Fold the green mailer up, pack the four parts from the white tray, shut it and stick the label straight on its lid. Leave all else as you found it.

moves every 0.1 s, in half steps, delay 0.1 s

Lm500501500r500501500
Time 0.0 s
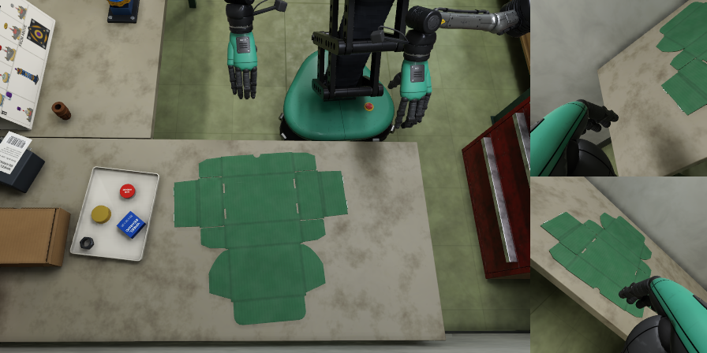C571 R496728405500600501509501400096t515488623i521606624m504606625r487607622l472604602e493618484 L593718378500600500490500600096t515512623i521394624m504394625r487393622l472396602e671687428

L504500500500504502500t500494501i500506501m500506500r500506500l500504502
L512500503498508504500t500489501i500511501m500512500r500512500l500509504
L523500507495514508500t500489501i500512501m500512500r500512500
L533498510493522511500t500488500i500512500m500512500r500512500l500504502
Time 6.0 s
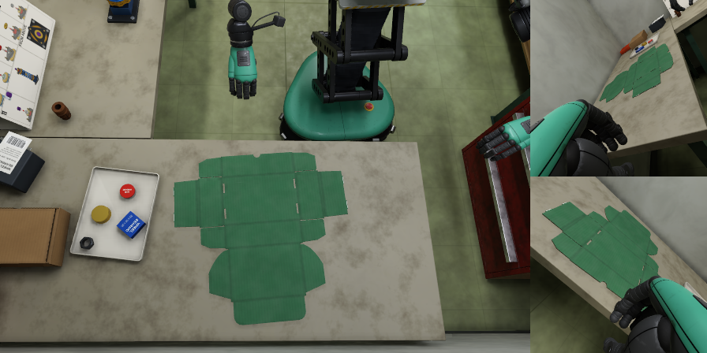C571 R496741403500600499510499400016t516532623i521562624m504564625r488567622l472569609e495629482 L661738358466593486586537536022t515471625i521434626m504434625r488434622l472431609e703721452

R489498453485496508500t499495501i500504501m500502500
R486496444483496510500e464544500
R485496436481496512500e458556501
R485498432483498512500e456566499
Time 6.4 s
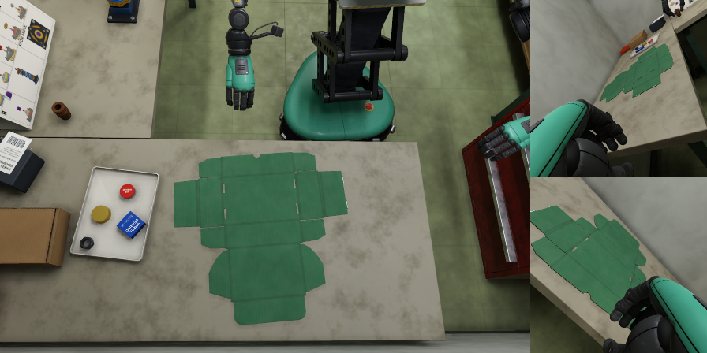C571 R493740392493599488512489401022t515528624i521566625m504566625r488567622l472569609e489636482 L661738358466593486586537536022t515471625i521434626m504434625r488434622l472431609e703721452

R484500428484500514500e456576493
R486502426486500515500e457586489
R492504429491498513500e459594488
R499510432495496511500e466600478
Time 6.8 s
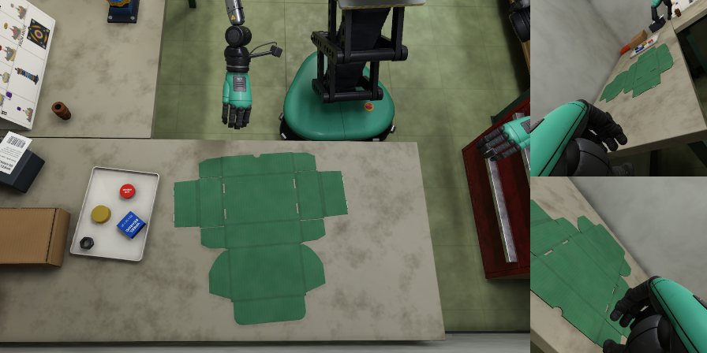C571 R489741376484596478515480403023t515528624i521566625m504566625r488567622l472569609e480651481 L661738358466593486586537536022t515471625i521434626m504434625r488434622l472431609e703721451

R507518436501494510500e475604469
R518524442507492507500e484608464
R534528447514486502500
R553530453516478498500
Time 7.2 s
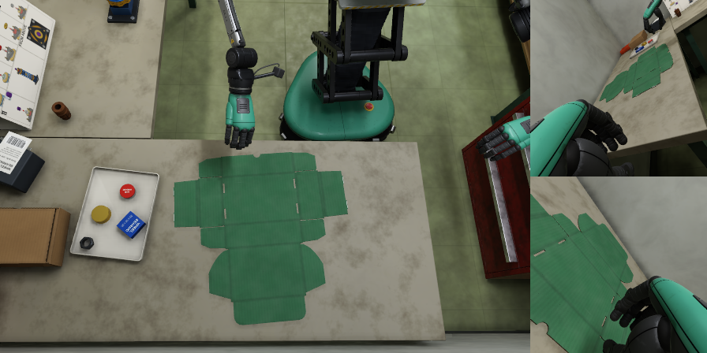C571 R492745363480596480521484403023t515528624i521566625m504566625r488567622l472569609e475673475 L661738358466593486586537536022t515471625i521434626m504434625r488434622l472431609e703721451

R571532459519470494500
R590526464517462490500
R608518469516454486500
R619508477512448481500
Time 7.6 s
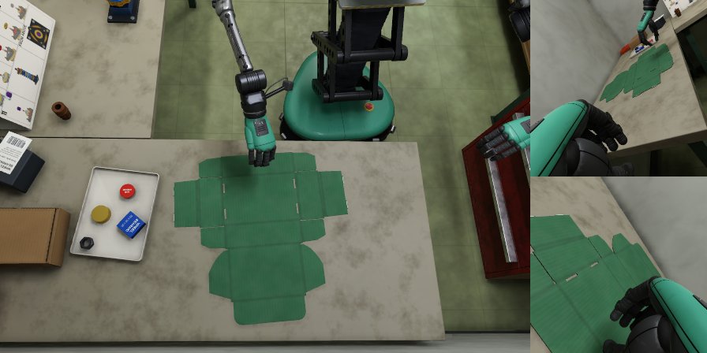C571 R508751355490599490542495410023t515528624i521566625m504566625r488567622l472569609e478694463 L661738358466593486586537536022t515471625i521434626m504434625r488434622l472431609e703721452

R627496482506444479500
R626486488500442478500
R623476493496442477500
R615470496493444475500
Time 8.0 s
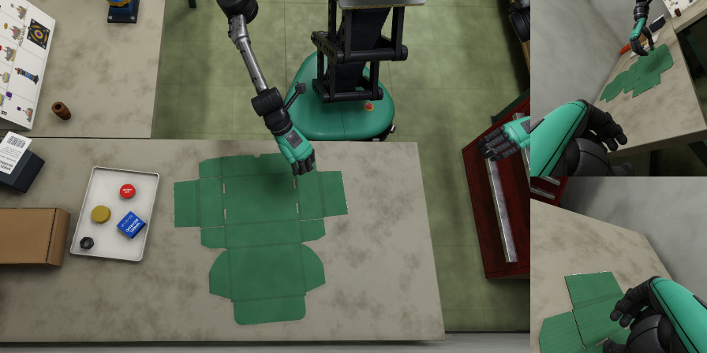C571 R536750351509599493574489434023t515528624i521566625m504566625r488567622l472569609e487708450 L661738358466593486586537536022t515471625i521434626m504434625r488434622l472431609e703721452

R605466499489448475500
R592466504486456476500
R576468506488464481500
R560472506490470485500
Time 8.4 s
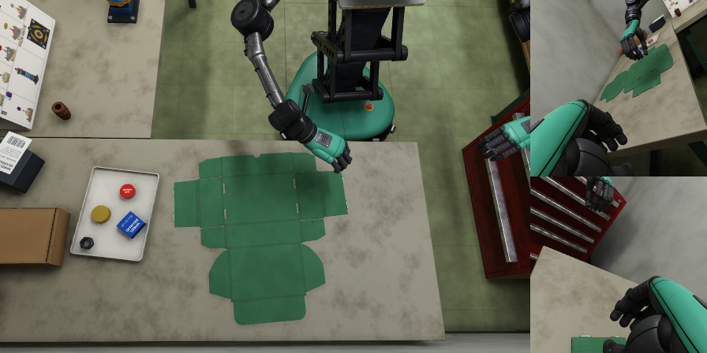C571 R558743351528596492589471465023t515528624i521566625m504566625r488567622l472569609e498714440 L661738358466593486586537536022t515471625i521434626m504434625r488434622l472431609e703721451

R542478505491478487500
R526486503495488491500
hold
hold
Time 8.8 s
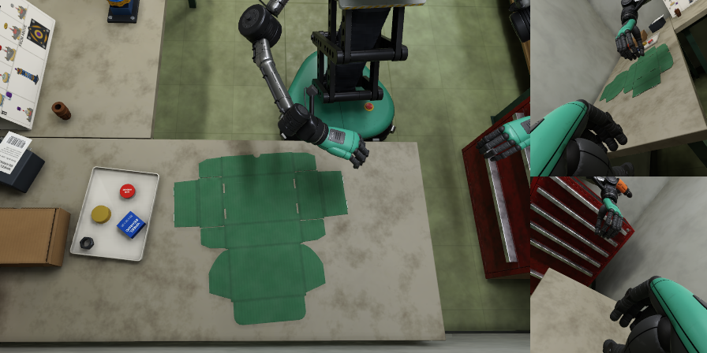C571 R566739351536593492590463479023t515528624i521566625m504566625r488567622l472569609e503716436 L661738358466593486586537536022t515471625i521434626m504434625r488434622l472431609e703721451

R498500500500500500500
hold
hold
B501497500
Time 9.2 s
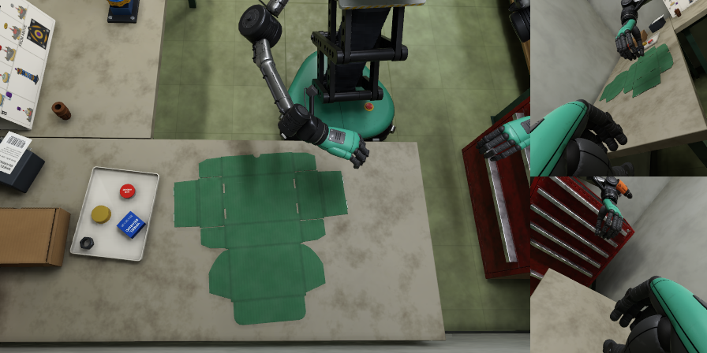C571 R566739351537593492590463479023t515528624i521566625m504566625r488567622l472569609e503716436 L661738358466593486586537536022t515471625i521434626m504434625r488434622l472431609e703721452

B503490500
B507480500
B510471499
B512463499
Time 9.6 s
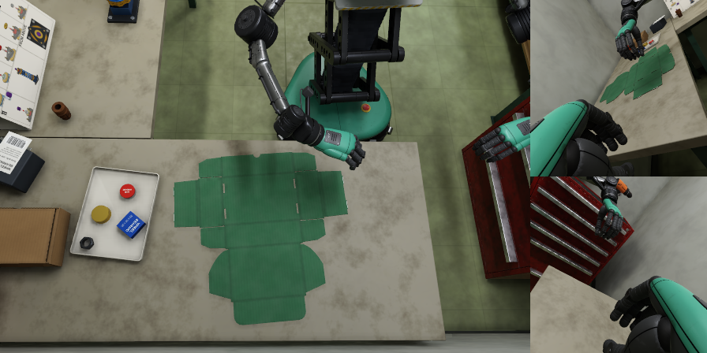C571 R562738349536593491591463479023t515528624i521566625m504566625r488567622l472569609e499716434 L656738356466593485585537536022t515471625i521434626m504434625r488434622l472431609e699721450

B515456499
B517450499
B519445499
B520440499
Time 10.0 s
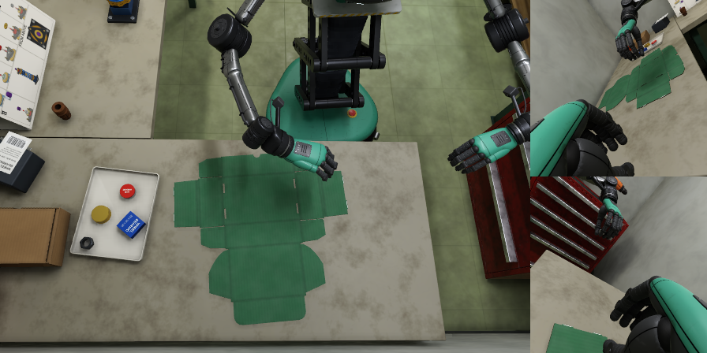C571 R542738341536593491590463479023t515528624i521566625m504566625r488567622l472569609e482716427 L637738347466593486586537536022t515471625i521434626m504434625r488434622l472431609e682721442

R498500500 B522436499
B522433499
B523432499
B523432499
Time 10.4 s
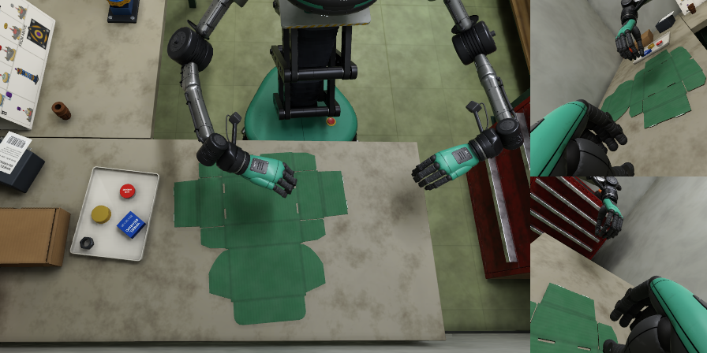C571 R515739330536593491590463479023t515528624i521566625m504566625r488567622l472569609e456716416 L610738336466593486586537536022t515471625i521434626m504434625r488434622l472431609e656721430

B522434499
B521436499
B520440499
B519445499
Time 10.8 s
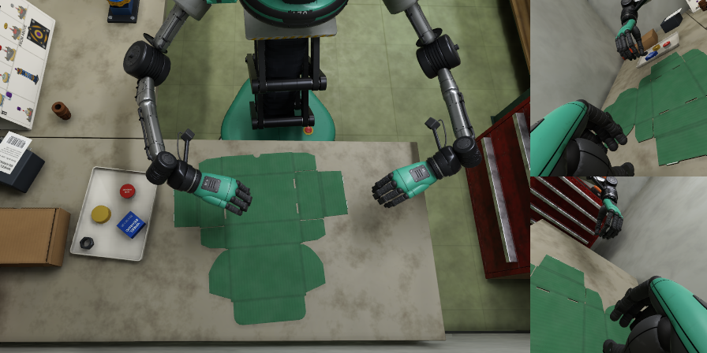C571 R487739318536593491590463478023t515528624i521566625m504566625r488567622l472569609e428716405 L582738324466593486586537536022t515471625i521434626m504434625r488434622l472431609e628721418

B516451499
B514457499
B512465499
B509473499
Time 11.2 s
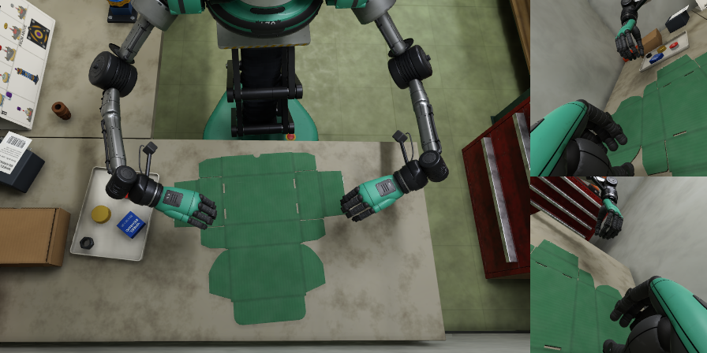C571 R467739310537593491590462478023t515528624i521566625m504566625r488567622l472569609e407716396 L562738315466593486586537535022t515471625i521434626m504434625r488434622l472431609e607721409

B506482499
B503490500
hold
hold
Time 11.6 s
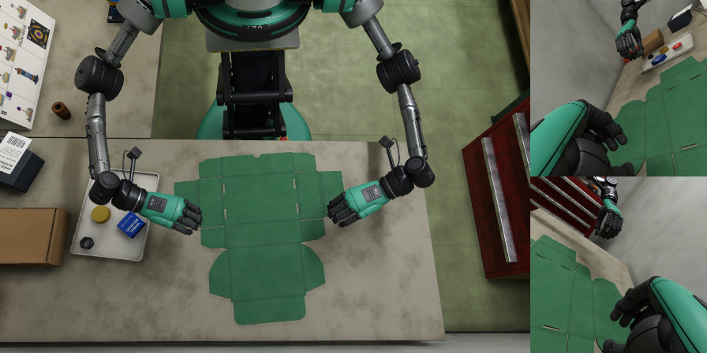C571 R460739307537593491590462478023t515528624i521566625m504566625r488567622l472569609e399716393 L555738312466593486586536535022t515471625i521434626m504434625r488434622l472431609e599721405

hold
hold
hold
R498514496 L496512498
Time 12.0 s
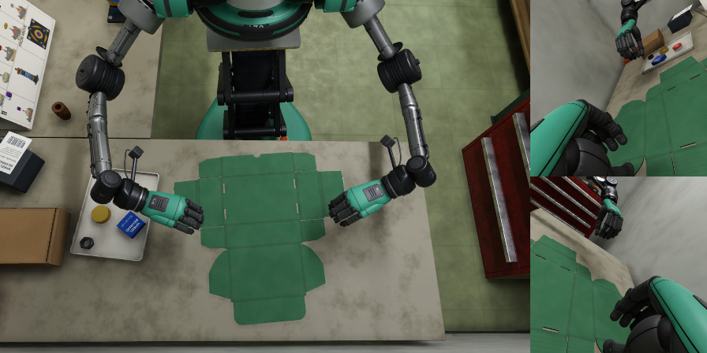C571 R461739307536593491590463478023t515528624i521566625m504566625r488567622l472569609e399716393 L556738313466593486586537535022t515471625i521434626m504434625r488434622l472431609e599721406

R501530492 L496530496500498500500
R504554486500502500500 L495554489500496500500
R502574478 L492572485500496500500
R501588476500502500500 L488584483500496502500
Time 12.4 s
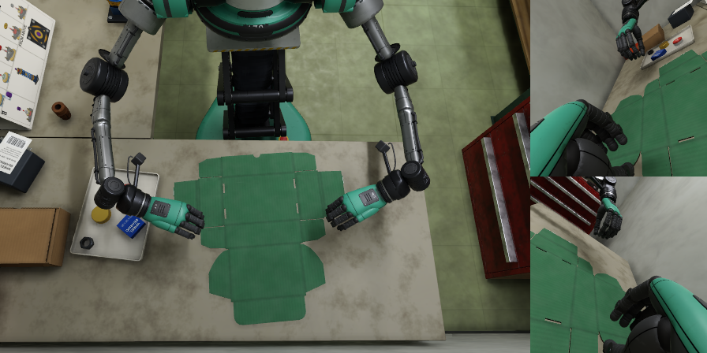C571 R461747305536593491590463477023t515528624i521566625m504566625r488567622l472569609e401718392 L555746311466593485585537537022t515471625i521434626m504434625r488434622l472431609e597722406

R503588476 L488586483500496500500
R502578480500502500500 L491576487498496500500
R504562486 L493562491
R503544494 L494546495500498500500
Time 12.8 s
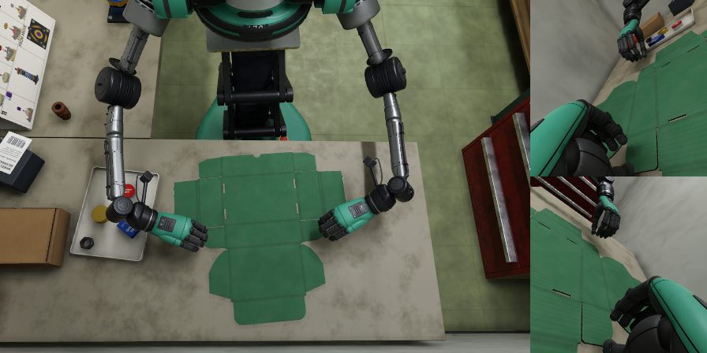C571 R461764300537593491589462476023t515528624i521566625m504566625r488567622l472569609e409722389 L553763308466593484584537539022t515471625i521434626m504434625r488434622l472431609e592727405

R502532498 L496532500
R500522500 L498520502
R500514500 L500512500
Rt500498501 L500510500t500502500
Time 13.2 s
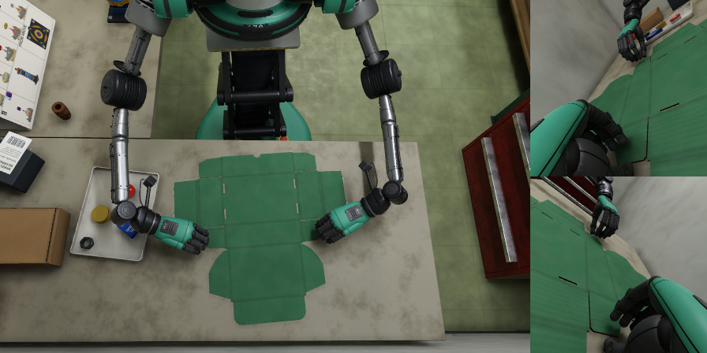C571 R461770300537593490589462476021t515530623i521566625m504566625r488567622l472569609e412724388 L552769307466593484584537539021t514470624i521434626m504434625r488434622l472431609e589728404

hold
Rt500496502
Rt500494502 Lt501504501
R504510500t500493502
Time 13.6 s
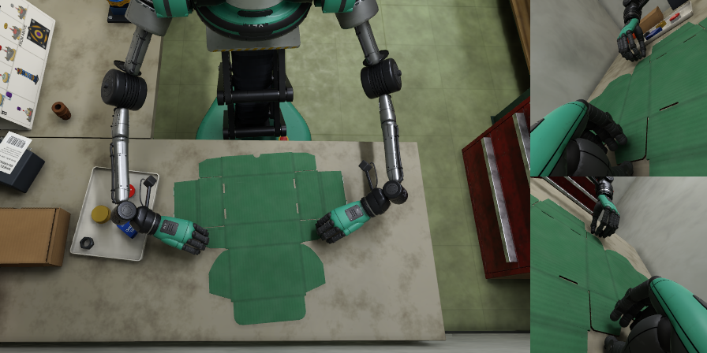C571 R461770300536593490590462476019t515532623i521566625m504566625r488567622l472569609e413724388 L552769307466593484584537539020t515470624i521434626m504434625r488434622l472431609e589728404

R508510501t500492502 L492508497t501505501
R516510502t500491502 L486508496
R526512503 L480508496t501505501
R530512501t501493501 L476508495
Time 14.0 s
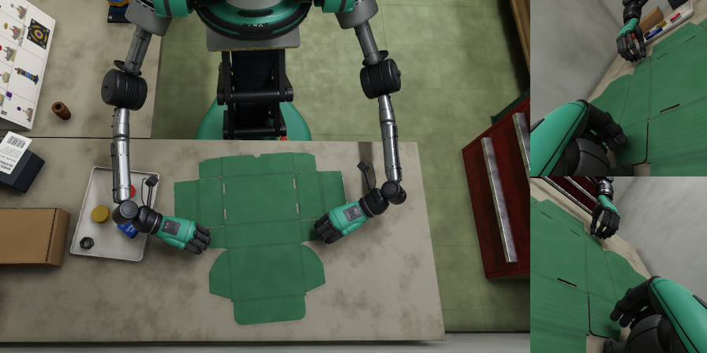C571 R463769300536593490590462476023t514529624i521566625m504566625r488567622l472569609e413724388 L551769307466593484584537539022t515471624i521434626m504434625r488434622l472431609e588728404

R526514501 L478508496t501504502
R520512502 L484508498
R512510501500500498500t502496501 L490506499500500502500t502502501
R508506501500500496500t503498501 L494504499500500504500
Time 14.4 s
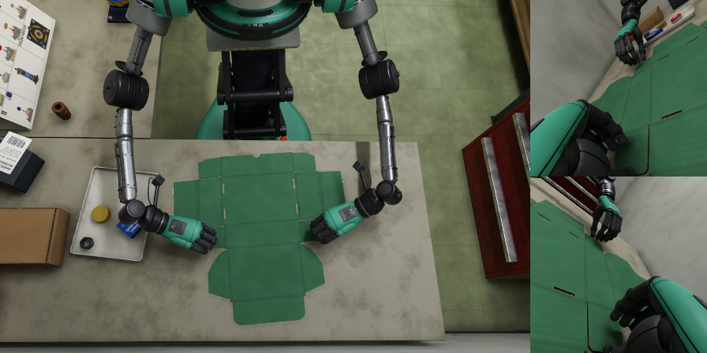C571 R467769300536593490590463476028t513524625i521566625m504566625r488567622l472569609e414724388 L548768307467593484584537539026t513476625i521434626m504434625r488434622l472431609e587729403

R506500501501500492500t504500501 L496498500497500508500t504499500
R506494503499500488500t504502501e495502506 L496490500495502511500t504498500
R504486504496500481500t504504500 L496480500494502515500t504496500
R504476504494500477500t504506499 L494472501492500521500t503494499
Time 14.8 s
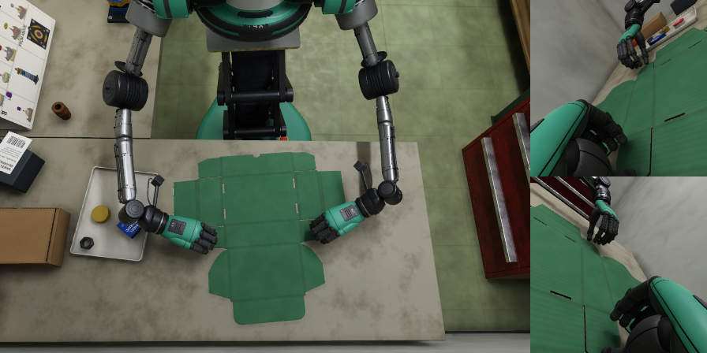C571 R467768300541591489588458477032t514520626i521566625m504566625r488567622l472569609e413725389 L547767306462591482582542538029t515479626i521434626m504434625r488434622l472431609e588730404

R508468505495500473500t504510499 L492468503489500525500t503491499
R513466505493500471500t504513498 L487466505487500527500t503489498
R521466506495498473500t505516498 L480466502489500525500t504486498
R527468507496498479500t506520497 L472470499492500519500t505483497
